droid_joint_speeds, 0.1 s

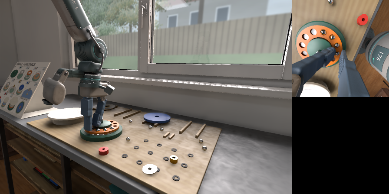R joints 13 20 127 0 37 -88, 415 -86 52, -8 2 -100, -96 25 8, 16. Torso joints 101. Camera 14 -411 251, 94 30 -19, 31 -95 3

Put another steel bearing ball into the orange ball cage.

[0.00, -0.13, -0.05, 0.00, 0.17, 0.00, 0.81, 0.000]
